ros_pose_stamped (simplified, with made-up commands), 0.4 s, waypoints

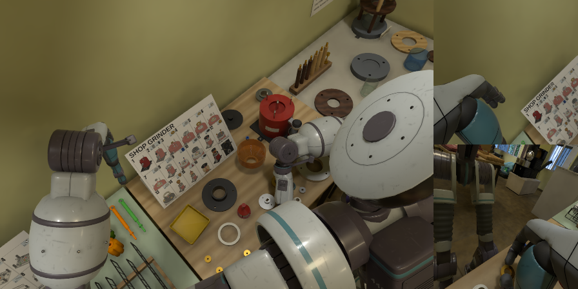R 300 -1 37, -15 -14 -98, -71 71 1, 9, tips 24 36 134, 26 75 136, 9 55 83. L 517 480 509, 0 0 -100, -100 0 0, 119, tips 21 14 152, 30 -130 154, 6 -130 154. Base. Camera -4 361 1208, 51 -18 -85, -45 -89 -9
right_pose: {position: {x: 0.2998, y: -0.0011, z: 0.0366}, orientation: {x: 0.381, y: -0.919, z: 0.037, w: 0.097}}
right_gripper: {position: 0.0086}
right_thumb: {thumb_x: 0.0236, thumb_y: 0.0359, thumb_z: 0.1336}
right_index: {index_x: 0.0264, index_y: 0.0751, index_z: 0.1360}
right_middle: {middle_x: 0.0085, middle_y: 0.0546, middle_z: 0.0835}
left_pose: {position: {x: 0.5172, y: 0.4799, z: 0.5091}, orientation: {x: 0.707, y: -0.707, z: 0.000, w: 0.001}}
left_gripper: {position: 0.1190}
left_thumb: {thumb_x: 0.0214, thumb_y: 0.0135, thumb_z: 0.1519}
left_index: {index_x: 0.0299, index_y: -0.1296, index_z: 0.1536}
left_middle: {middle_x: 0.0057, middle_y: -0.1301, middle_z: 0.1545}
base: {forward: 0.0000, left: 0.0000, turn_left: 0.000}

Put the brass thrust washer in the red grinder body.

right_pose: {position: {x: 0.3579, y: -0.0347, z: 0.1008}, orientation: {x: 0.316, y: -0.943, z: 0.031, w: 0.102}}
right_gripper: {position: 0.0000}
right_thumb: {thumb_x: 0.0243, thumb_y: 0.0439, thumb_z: 0.1304}
right_index: {index_x: 0.0275, index_y: 0.0674, index_z: 0.1325}
right_middle: {middle_x: 0.0086, middle_y: 0.0556, middle_z: 0.0791}
left_pose: {position: {x: 0.5173, y: 0.4796, z: 0.5092}, orientation: {x: 0.707, y: -0.707, z: 0.000, w: 0.001}}
base: {forward: 0.0001, left: 0.0000, turn_left: 0.000}
